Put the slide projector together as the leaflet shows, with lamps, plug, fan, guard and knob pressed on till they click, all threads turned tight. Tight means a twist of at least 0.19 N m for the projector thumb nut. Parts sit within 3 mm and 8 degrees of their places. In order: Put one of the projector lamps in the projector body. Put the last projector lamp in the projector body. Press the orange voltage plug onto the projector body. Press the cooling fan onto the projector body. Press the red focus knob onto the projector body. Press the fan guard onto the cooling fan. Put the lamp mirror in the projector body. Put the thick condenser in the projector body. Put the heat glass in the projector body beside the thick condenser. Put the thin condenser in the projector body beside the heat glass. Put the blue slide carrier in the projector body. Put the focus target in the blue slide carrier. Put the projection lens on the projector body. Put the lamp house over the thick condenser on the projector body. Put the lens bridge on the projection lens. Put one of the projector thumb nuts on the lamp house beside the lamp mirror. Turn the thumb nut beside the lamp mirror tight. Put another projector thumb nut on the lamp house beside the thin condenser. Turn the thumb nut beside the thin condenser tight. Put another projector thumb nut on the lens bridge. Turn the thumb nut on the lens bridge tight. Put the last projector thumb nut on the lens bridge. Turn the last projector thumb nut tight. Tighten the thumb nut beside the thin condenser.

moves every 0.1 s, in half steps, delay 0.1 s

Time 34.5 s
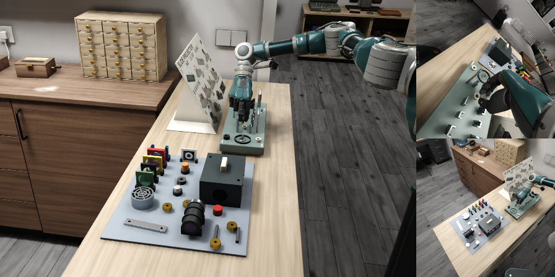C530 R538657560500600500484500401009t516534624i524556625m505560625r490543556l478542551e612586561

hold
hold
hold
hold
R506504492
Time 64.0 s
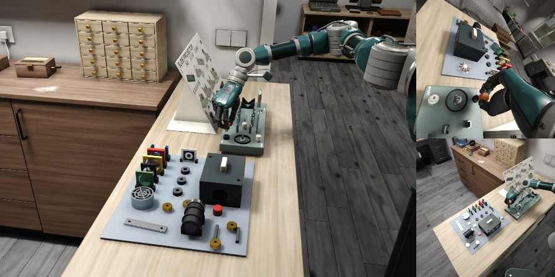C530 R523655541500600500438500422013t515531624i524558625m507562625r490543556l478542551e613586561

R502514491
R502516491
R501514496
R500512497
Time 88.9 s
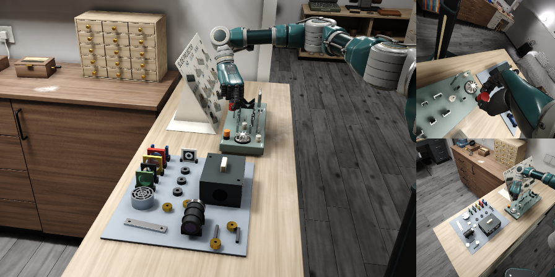C530 R530641556500600499528499404017t516530624i524560626m506564625r490543556l478542551e597583560

R565506590500534500500
R568506589500534500500
R569510588501534498500
R567510587503534500500t500518495
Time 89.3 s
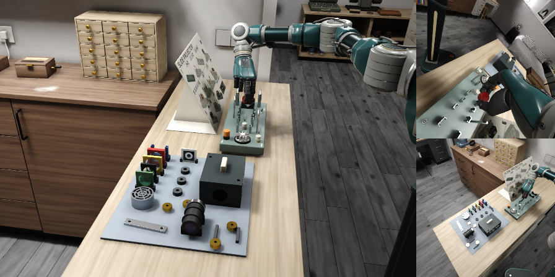C530 R547642578500600499499499400017t516530624i524560626m506564625r490543556l478542551e610584561

R567510584502534501500
R562520577500530500500
R551532564501526498500
R529544537501516498500
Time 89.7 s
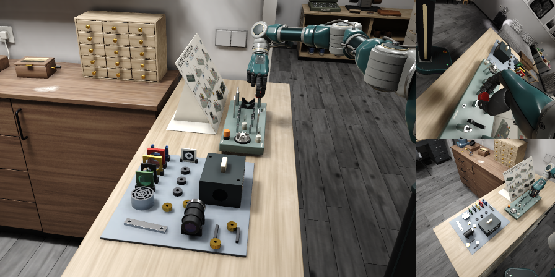C530 R559648594500600499478499403017t515530625i523560625m506564625r490543556l478542551e615587561

R512550514
R501540498
R499524494503500500500
R501512496
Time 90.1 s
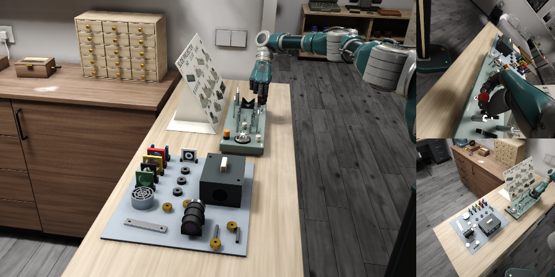C530 R559656595500600500477500403017t515530625i523560625m506564625r490543556l478542551e614591561

hold
hold
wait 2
R499498494
R496498492
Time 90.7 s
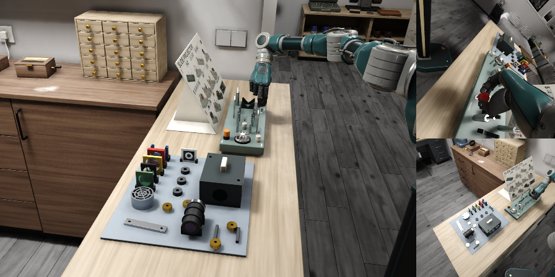C530 R559656595500600500477500403017t515530625i523560625m506564625r490543556l478542551e614592561

hold
hold
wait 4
R504506491
R510512487
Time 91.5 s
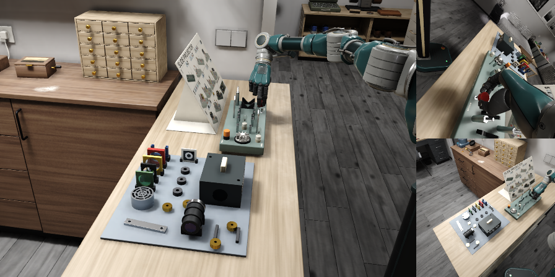C530 R559657594500600500477500403017t515530625i523560625m506564625r490543556l478542551e615592561

R510516490
R504514495
R500512497
R498508496
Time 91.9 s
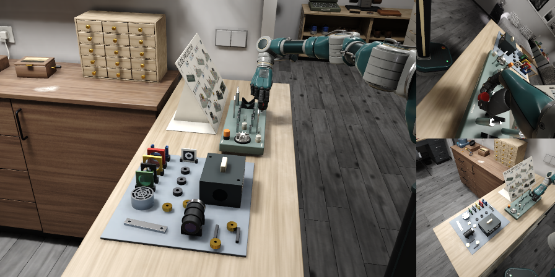C530 R560660594500600500477500403017t515530625i523560625m506564625r490543556l478542551e615594560

R499504494
hold
R501500496
Ri499493498m500492497
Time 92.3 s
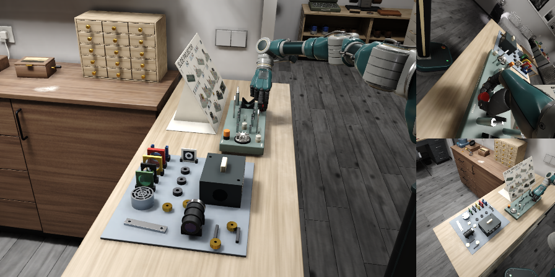C530 R560661594500600500477500403017t515530625i523560625m506564625r490543556l478542551e615594560

hold
hold
R501500496t503527490i498488496m500488495
R501504496t504532486i498485494m500485493
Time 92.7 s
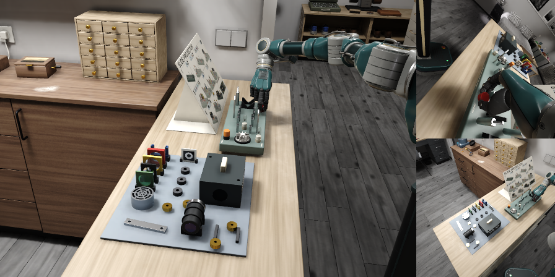C530 R560661594500600500477500403017t515530625i524560626m506564625r490543556l478542551e615594560

R499506494t504534485i497484494m500484493
R499508494
R499512494m499483493
R501514496
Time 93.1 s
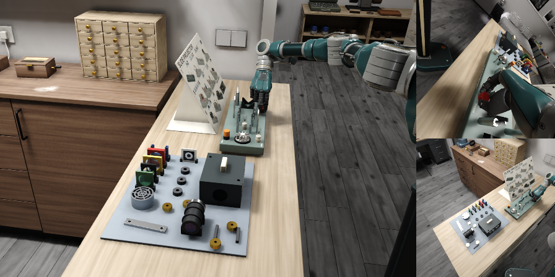C530 R560662593500600500477500403015t515531624i523559625m506564625r490543556l478542551e615595560

R501520496
R498524496
R497520498
R497512498t501530486i498486494m500484493
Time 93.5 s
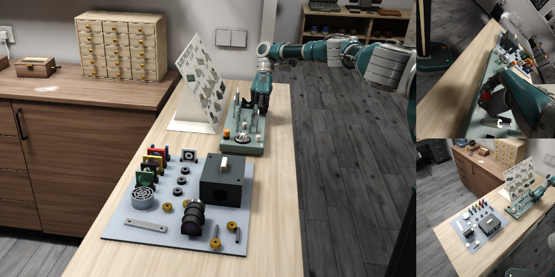C530 R561664593500600500477500403012t519533624i523556624m505564625r490543556l478542551e614597560

R497502498
R496490499t497527488i498488495
R494482498t494523490m500483493
R494478498
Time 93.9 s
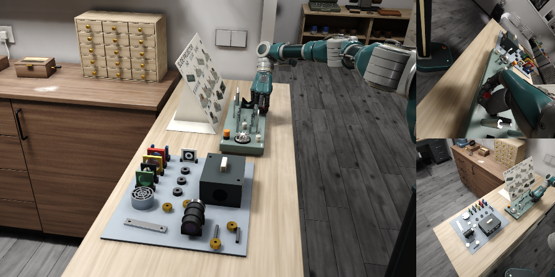C530 R561663593500600500477500403000t524543621i523551623m505563625r490543556l478542551e615596560

R495478496t493523490i497490496m500481492
R497486498t495516492i497489495m500483492
Rt496516492
Ri497486494m500484492
Ri497486494
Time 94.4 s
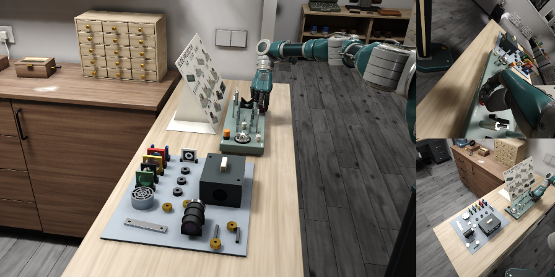C530 R561662593500600500477500403000t524548619i523555625m505561625r490543556l478542551e615595560

R496498499t494507497i498492497m500490495r500499502l500499501
R497500500t492489503i500505500m501501499r500499504l501499503
Rt492476505i501514500m501509500r500497507l501498507
Rt492475505i501514500m501511500r500498508l500499505
